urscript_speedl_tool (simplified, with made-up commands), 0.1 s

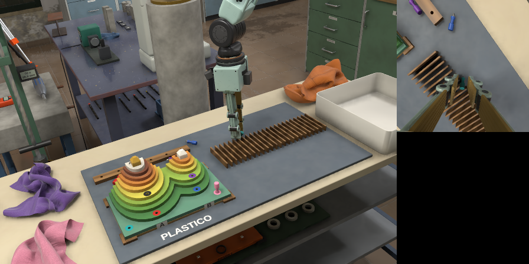R 70 695 1143, 4 100 -5, 33 3 94, 28. Camera 751, -5 52 85, 100 9 0

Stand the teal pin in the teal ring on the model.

speedl(in_tool([0.000, 0.000, 0.000, 0.00, 0.00, 0.00]), a=5)
rq_move(255)
